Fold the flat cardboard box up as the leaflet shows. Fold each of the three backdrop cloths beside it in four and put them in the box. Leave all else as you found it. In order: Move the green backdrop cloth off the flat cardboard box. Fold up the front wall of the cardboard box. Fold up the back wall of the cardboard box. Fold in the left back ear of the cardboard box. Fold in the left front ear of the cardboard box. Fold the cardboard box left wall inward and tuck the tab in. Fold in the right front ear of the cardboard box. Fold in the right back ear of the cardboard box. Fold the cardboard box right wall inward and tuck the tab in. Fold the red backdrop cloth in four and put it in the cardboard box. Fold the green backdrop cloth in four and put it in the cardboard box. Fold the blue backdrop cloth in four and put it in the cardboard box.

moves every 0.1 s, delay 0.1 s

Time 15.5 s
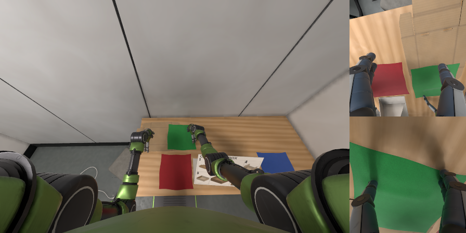C556 R538753366500600499535499406126t500425646i512574647m488574647e551648279 L452714334500600500525500597126t500575645i512426647m488426647e444655231

R500504499
R500504499
R500499498
hold
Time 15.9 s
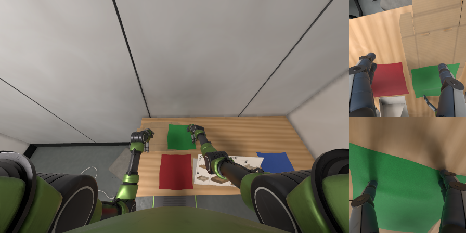C556 R538753367500600499535499406126t500424645i512574647m488574647e551647281 L452714334500600500525500597126t500575645i512426647m488426647e444655231

hold
R500499499
hold
hold
R502499499t500501501
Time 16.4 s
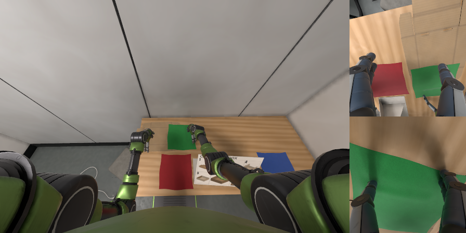C556 R538753366500600499535499406126t500424645i512574647m488574647e551648280 L452714334500600500525500597126t500575645i512426647m488426647e444655231

R505500499
R510501499t500502501
R516501499
R521501499
